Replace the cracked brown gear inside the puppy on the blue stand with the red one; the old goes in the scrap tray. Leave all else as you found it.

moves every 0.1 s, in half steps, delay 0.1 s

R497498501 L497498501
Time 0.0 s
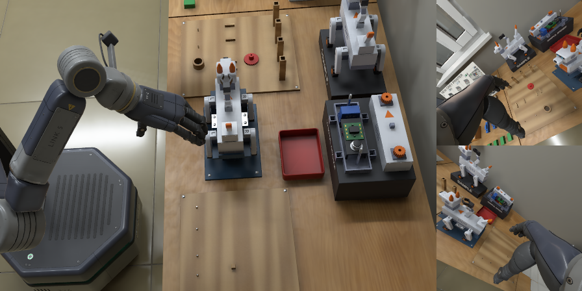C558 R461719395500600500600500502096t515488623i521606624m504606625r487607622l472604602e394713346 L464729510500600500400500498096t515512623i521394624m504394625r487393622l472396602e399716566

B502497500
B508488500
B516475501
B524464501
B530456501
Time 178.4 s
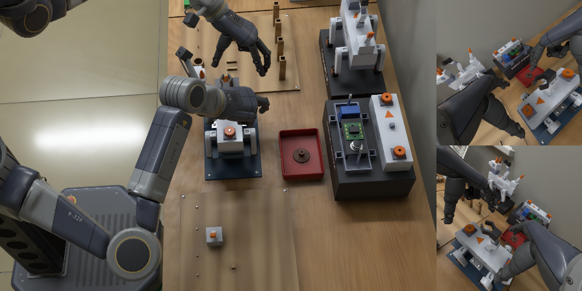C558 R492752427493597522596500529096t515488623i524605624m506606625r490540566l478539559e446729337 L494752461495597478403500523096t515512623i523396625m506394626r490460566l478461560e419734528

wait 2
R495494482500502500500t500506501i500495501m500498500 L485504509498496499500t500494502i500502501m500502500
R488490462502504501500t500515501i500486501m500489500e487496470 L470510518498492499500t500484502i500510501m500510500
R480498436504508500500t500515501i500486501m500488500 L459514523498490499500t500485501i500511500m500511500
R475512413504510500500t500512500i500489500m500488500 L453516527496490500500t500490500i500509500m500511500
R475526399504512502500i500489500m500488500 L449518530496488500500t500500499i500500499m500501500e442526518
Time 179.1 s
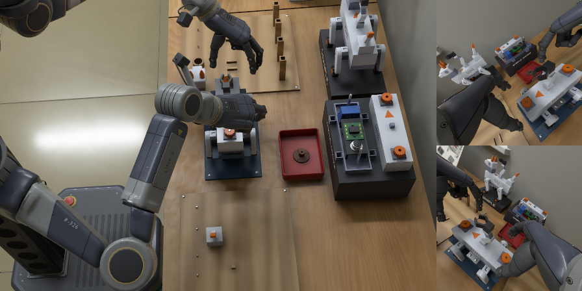C558 R490752420494597523597500525079t515501624i524593626m506597625r490540566l478539559e442730330 L489755464496597477402501518079t515499625i523406626m506403626r490460566l478461560e413737530

R474534396504512502500t500507500i500496500m500489500e422540428 L446522533497488501500t500497500i500502500m500504500r500500499l500500499e435526517
R473538398504512502500i500496500m500495500e412540433 L445526535496488500500l501500500e430532510
R473540398502512501500t500502500i500499500m501500500e405542443 L444530537495486502500i500504500m500505500
R474544401502512501500t500505500i500496500m500499500r500500499l500500499e398544455 L448532534495486502500t500501500i500499500m500500499
R475548404504514502500t500501500i500498500m500498500r500500501l501500500e393544466 L455534528497488501500t500495500i500502500m500502500l500500499
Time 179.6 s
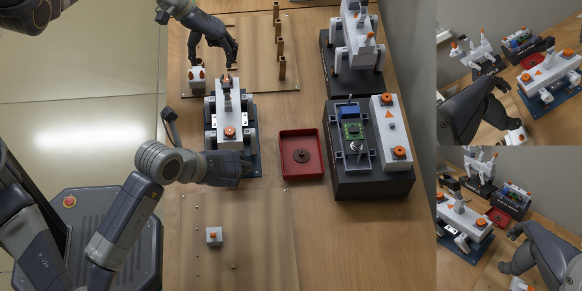C558 R483761392496596527599500514059t515510624i524584626m506585625r490540566l478539559e420742312 L475761473499596472400501506069t515494625i523410626m506409626r490460566l479461560e393746534

R476552411504514500500t500505500i500498500m500496500r500500499e396542478 L463534523497490501500t500500499m500503500l499500500
R480554421502510501500t500499500i500501500m500499500r500500501e406536489 L472532518497492501500t500497500i500502500m500503500l500500499
R486548448502508501500e435528500 L482528512497494501500t500502500i500501500r500500501l500500501
R492540474i500501500 L490524507500496500500
R497524492 L495516502
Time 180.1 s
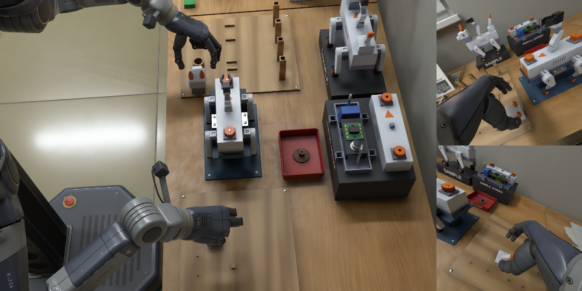C558 R478775371499595531600500503055t515513624i524582626m506582625r490540566l479539559e394752307 L467770479501595469400500497065t515492625i523412626m506413625r490460566l479461559e378754530

hold
hold
R498498499
R498500499 L498502499
R498516499500502500500 L497516501
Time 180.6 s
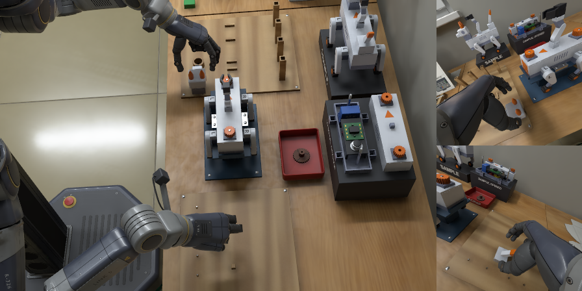C558 R478778370499595531600500503056t515512624i524583626m506583625r490540566l479539559e392754307 L466772479502595469400500496066t515493625i523412626m506413625r490460566l478461560e376756529

R497532501 L497532503499500502500
R497542501500502500500 L497542501
R498546499 L498544499
R497538501 L498538499
R497526501 L498526499
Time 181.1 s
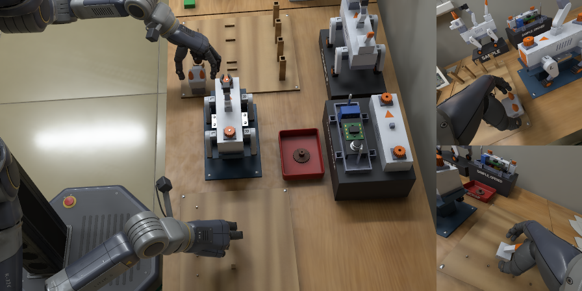C558 R477788370500595531600500502056t515512624i524583626m506583625r490540566l479539559e388758310 L466782479501595469400499496066t515493625i523412626m506413625r490460566l478461560e372760526

R498514499 L499514502
hold
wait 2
Rt500505500i500495500m500495500 Lt500496500i500504500m500505500
hold
Rt500505500i500495500m500495500 Lt500496500i500504500m500505500
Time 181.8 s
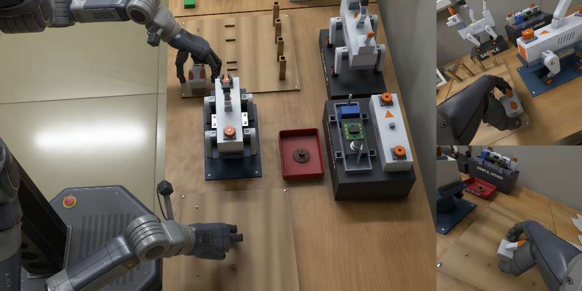C558 R477790370500595531600500502054t515513624i524582626m506581625r490540566l479539559e387760312 L466785479501595469400500496064t515493625i523413626m506414625r490460566l478461560e371761524

Rt500504500i500495500m500495500 Lt500496500i500504500m500505500
Rt500504500i500494500m500495500 Lt500496500i500504500m500505500
Rt500504500i500494500m500495500 Lt500496500i500504500m500505500
Rt500504500i500494500m500495500 Lt500496500i500505500m500505500
Rt500504500i500494500m500495500 Lt500496500i500505500m500505500
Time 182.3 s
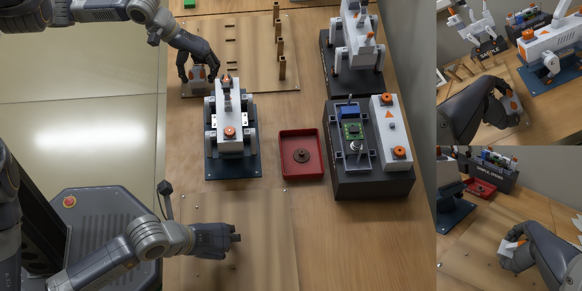C558 R477790370500595531600500502038t515520624i524572626m506573625r490540566l479539559e387760312 L466784479501595469400500496050t515486625i523420626m506422625r490460566l478461560e371761524

Rt500504500i500494500m500495500 Lt500496500i500505500m500505500
Rt500505499i499497499m500498499 Lt500501500i500506500m501500500
Rt501518496i499492498m500493497r500500497l500500498 Li500506500m500499500
Rt503529491i498487496m499488495l500500497 Lt500494499i500503499m500503499r500500499l500500499
Rt503532489i498484495m499486494r500500497 Lt501480496i500507498m499509497r500500497l501499498
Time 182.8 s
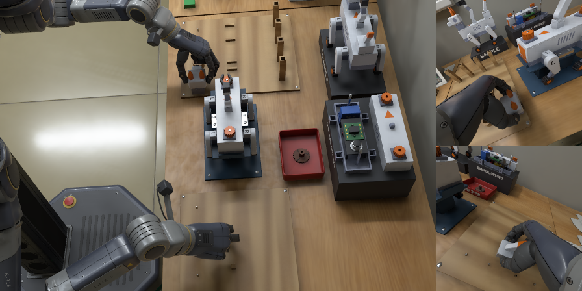C558 R477790370500595531600500502032t515522624i524568626m506569625r490540566l479539559e387760312 L466784479501595469400500496045t515486625i523427626m507425625r490460566l478461560e371761524

Ri498483494m499484494r500500497l501500497 Lt502469493i499512497m499514496l501500497
R497492501r500500497 L498494499t503467491i498515496m500515495r500500497l501500497
R497482501i498483495r500500497l501501498 L498484499i498516496m500516495r500500497
R499464506t504531489r500500497l500500498e520482489 L499466497r500500497l501500497
R503444517e539474487 L502448495r500500497
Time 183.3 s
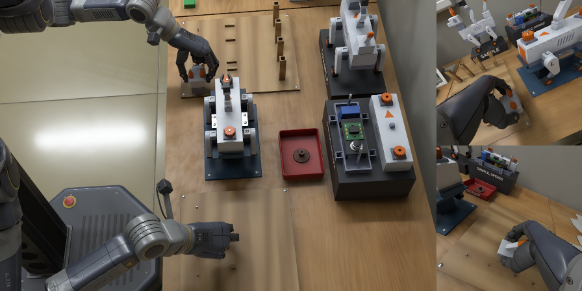C558 R477789370500595531600500501030t515523624i524567625m506568625r490540561l480539555e387759311 L466783479501595469400500496040t515482624i523427625m506427625r490460562l479461556e372761525

R507428534r500501497l500500498e561472490 L512430488r500500497l500500498
R511418555e584468498 L519414476r500499497l500500498e576454536
R515416570e602462508 L527408468e592444534
R515420579500498500500t503531490r499501499l500501499e610456518 L534408463e600438522
R516426583e611452531 L536412457r499499498l500499499e603436510
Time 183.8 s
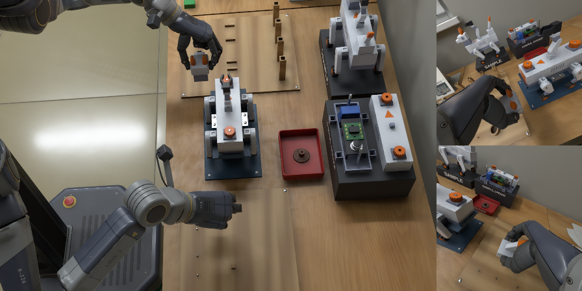C558 R480770381500595531600500502030t515523624i524568626m506568625r491541557l479540552e405751310 L470764474501595469400500496040t515482624i523427625m506427625r490459558l479461553e387751532

R517430586e608448543 L539414452e600432501
R517434591m500485495r500501499l500501499e601448553 L540420450
R518440593e594448564 L542430449r500498499l500499499
R518450589e580454566 L538452453
R515466579e560464562 L530478463
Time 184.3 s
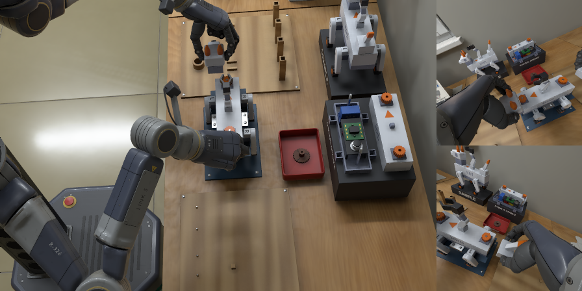C558 R485751405499595530600500502030t515523624i524568626m506568625r490542556l478541551e434737322 L482742462501595469400499496040t515482624i523427625m506427625r490458556l478460552e414733531

R510486557 L519504476
R502508529 L508524486
R500514511 L501524494
R499508502 L499512497
hold
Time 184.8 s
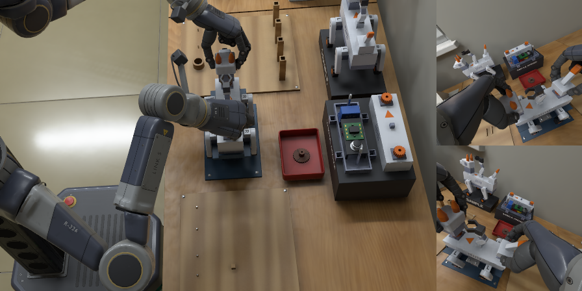C558 R488749418499595530600500502030t515523624i524568625m506568625r490542556l478541551e443733332 L487743456501595469400499496040t515482624i523427625m506427625r490457556l478459551e420732528

hold
R498498499500498500500
hold
hold
R498510499498502499500 L497508497504502500500
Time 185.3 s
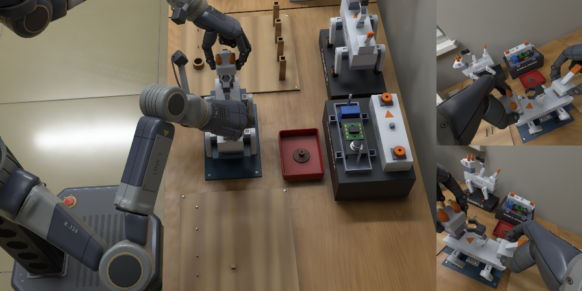C558 R488749418499595531600500503030t515523624i524568625m506568625r490542556l478541551e442733332 L487743456501595469400500496040t515482624i523427625m506427625r490457556l478459551e420732528

R498520499497502501500 L498520495508504501500
R499524502493502506500 L501524494510504507500
R501520503490502507500 L502522495509502509500
R501516503493500506500 L502516496507500505500
R500510500 L499510497
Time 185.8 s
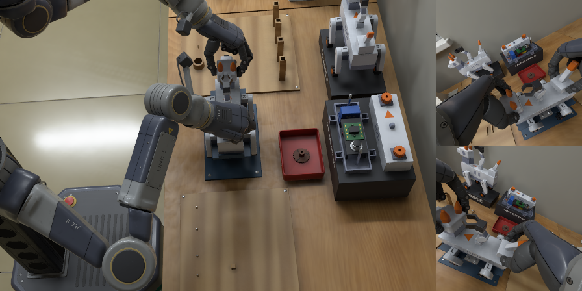C558 R489754419496597526600504502030t515523624i524568625m506568625r490542556l478541551e443733334 L487749455496597476400495498040t515482624i523427625m506427625r490457556l478459551e422732526

R495504496 L495504502
R492502494 L491500505
R491502491 L491500505
R492500492 L491500505
R492500494502496496500 L489500504498496499500
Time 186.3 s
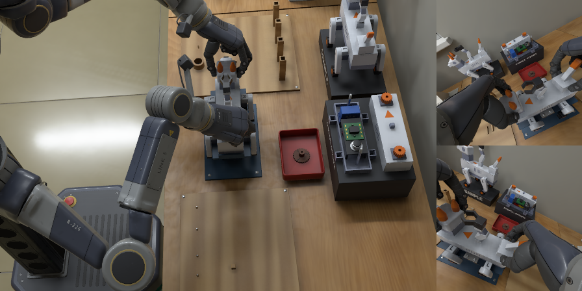C558 R488756418495597525600504502030t516524624i524568626m507569626r490542556l478541551e443734334 L487750456496597476400496498040t516482624i524427625m507427625r490457556l478459551e421732526

R492500494504492495500 L488500501495492496500
R492502494504502495500t501530489m499484493r500501500e490508489 L491500500495502496500e486508507
R492504494504514495500e495506496 L491502500497514497500
R495504498504506495500 L494504499497506497500
R498504499503492497500 L495504498496494498500
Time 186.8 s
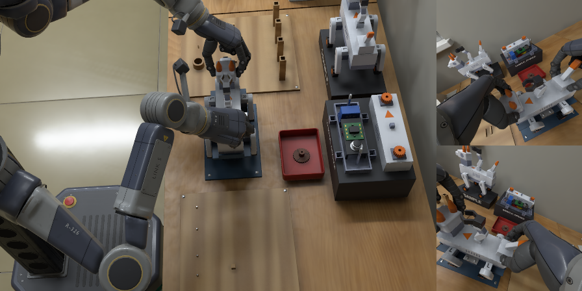C558 R488756418501596530600499499030t516524624i524569626m507569626r490543556l478541551e441736332 L487750456500596472400500500040t517481624i524426625m507427625r490457556l478459551e418735528

R498504499503494499500 L497504497498494499500
R498504499 L499504497500500500500
R500504500499502502500
hold
R498504499
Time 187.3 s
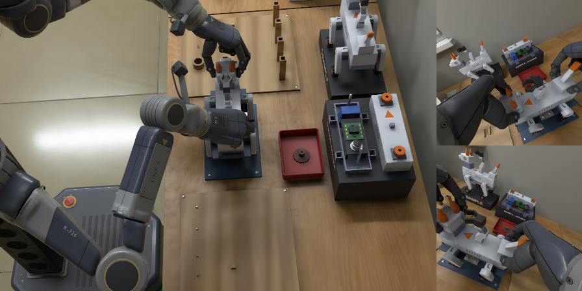C558 R488756418501595531600499502030t516523624i524568626m506568625r490543556l478541551e440737331 L487750456502596471400502498040t517482624i524427625m507427625r490457556l478459551e417736528

hold
R498504499500500500500t501532489i498482494 L496504498t501468491i498518496m499517494l500499500
R498506499 L496506498499502502500t501467490m499518494
R498508499500498500500 L496508498
R498516499t501533488i497482494 L496514498
R498522499 L496522498502502501500
R498530499 L496530498
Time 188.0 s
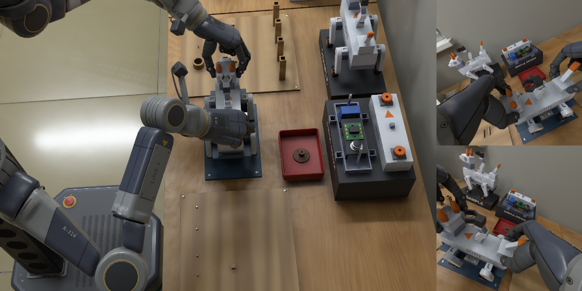C558 R488756418501595532600498503030t515523624i525568625m506568625r490543556l478541551e439738331 L487751456502595470400502498040t516481624i523427625m506427625r490457556l478458551e417737528

R498538499t503533488m499484494 L498538499
R498540499 L498538499
R500540500 L499538497
L499536497
R499534502 L499534497501500507500
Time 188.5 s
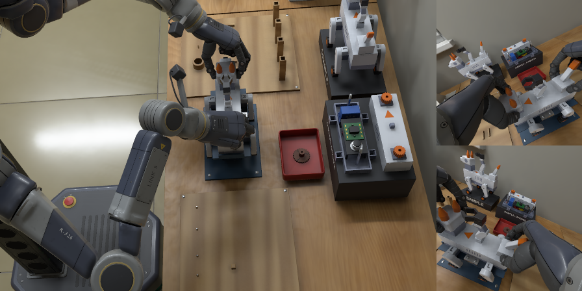C558 R488758418502595532600496503030t517524624i525568625m507569625r490543556l478541551e438740331 L487752456504595470400504499039t517481624i523426625m507427624r490457556l478458551e416738527

R499524502 L496524498
R499514502 L497514497
R497506501 L497506497
R497500501e504490500 L496500498t501466490m499517495e504490502
R498496499 L496496498e503488503
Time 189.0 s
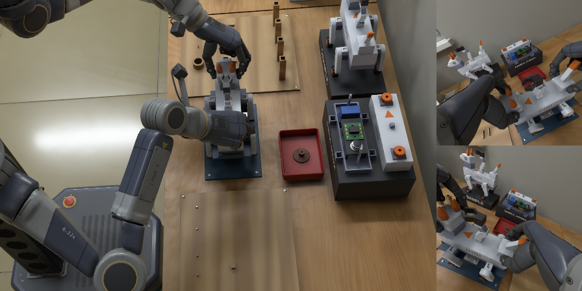C558 R488757418501595531600498503030t516523624i524568625m506568625r490543556l478541551e439739331 L487752456502596471400502499040t517481624i523426625m506427624r490457556l478458551e417738527

R498492499 L496492498
R498490499 L496490498
R496488498 L496488498
hold
hold
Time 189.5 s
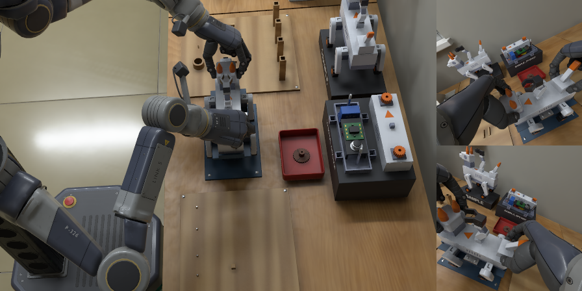C558 R488757418500595531600499503030t515523624i524568625m506568625r490543556l478541551e440738331 L487751455501596471400500499040t516482624i523427625m506427625r490457556l478458551e417736528

R496494498t502518496i499491498m500492497 L494494499t501482496i500509498m500508497
R496498498t501500500i501500500m500499500 L494498499t501500500i501500500m500501500
R496500498t500499500i500502500m500502500 L494500499t500501500i500498500m500499500
R496498498t500498500i500503500m500503500 L496498498t500503500i500498500m500498500
R496486498t500497500i499503500m500503500 L496488498t500503500i499497500m500497500
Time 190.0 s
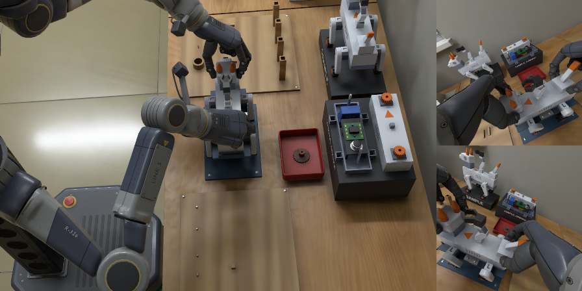C558 R488757418501595531600498503034t515521624i525569626m506570625r490543556l478541551e439738331 L487751455502596471400501499044t516484625i523425626m506425625r490457556l478458551e417736528

R498470499t500494500i500506500m500506500r500499502l500499501 L498474499t500506500i500494500m500494500r500501502l500501501
R497452497497498501500t500496500i500505500m500505500r500500504l500498505 L497458501t499504500m500494500r500500504l501502505
R498438490t500499500r500499503e518460504 L498446505502502501500t499501500i501498500m500498500r500501504l500501503
R497426472496496500500r500498506e512450488 L496440520504502500500r500502506l501501505
R495422452494494499500l501500502e501448472 L493442536504504500500r500502505l501501504
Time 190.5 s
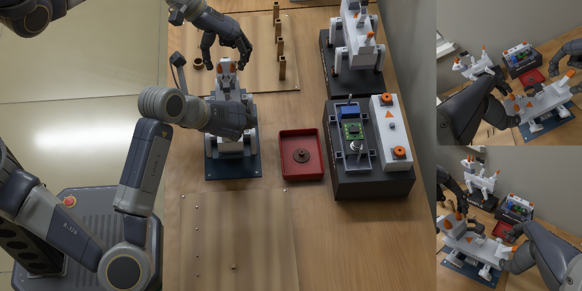C558 R488747417500595530600499504045t515516624i524576626m506576625r490542559l478539555e442732332 L487742456501596471400501500055t516489625i523419626m506418625r490458560l478460554e420731528

R492430429493492501500r499501503e487462461 L489454559504504500500t500499500r500500503
R492446415493494501500r500500502l500500502e475480454 L488468578506504501500r500500502l500500502
R493466412493494501500r500500502l500500502e467490451 L488484587506506501500r500500502
R494484419493494501500e463500451 L489496585506506501500l500500501
R496502439494496499500l500500502 L490502568506504501500
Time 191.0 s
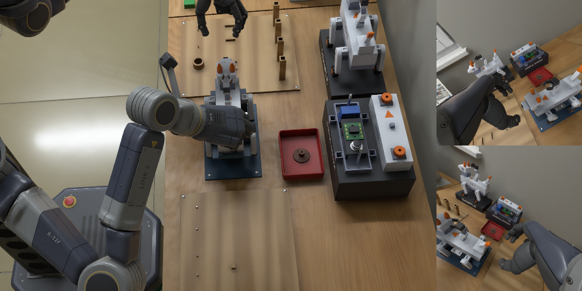C558 R487731398498597524600500509045t515517624i524576626m506577625r490541565l478539558e438723321 L484732473500597476400500504053t515487625i524419626m506420625r490459565l478461559e413726534

R496514463r500499501 L492504547504502500500
R497514483498498499500 L496502524
Rl501500500 L497500507
hold
hold
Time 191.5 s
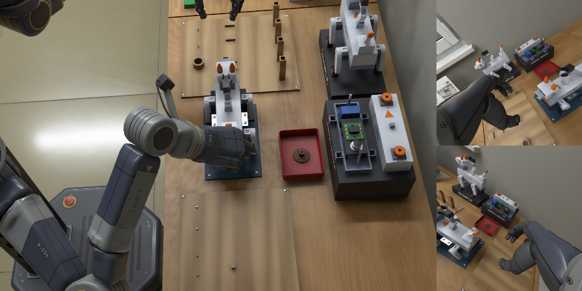C558 R486733389498598521599500512045t515517624i524576626m506577625r490540566l478539559e432726315 L483732484499598479400500506053t515487625i524419626m506420625r490459566l478461559e407728537

hold
L498498499
hold
hold
hold
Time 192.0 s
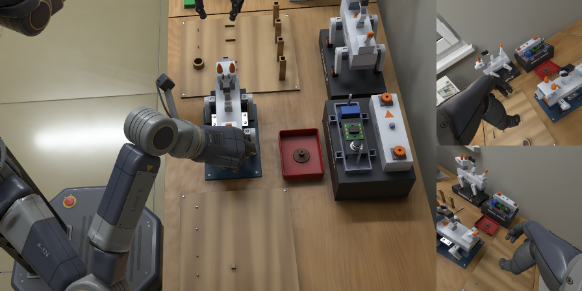C558 R486733389498598521599500512045t515517624i524576626m506577625r490540566l479539559e433726315 L483732484499598479400500506053t515487625i524419626m506420625r490459566l478461559e407728537

hold
hold
hold
hold
hold
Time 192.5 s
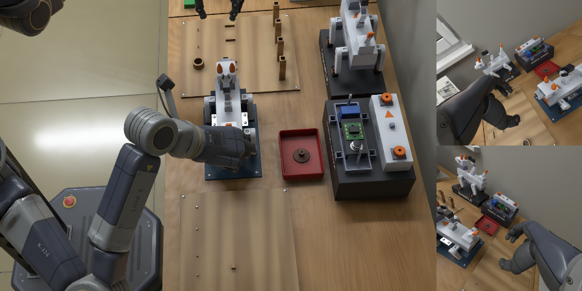C558 R486733389498598521599500512045t515517624i524576626m506577625r490540566l479539559e433726315 L483732484499598479400500506053t515487625i524419626m506420625r490459566l478461559e407728537

done
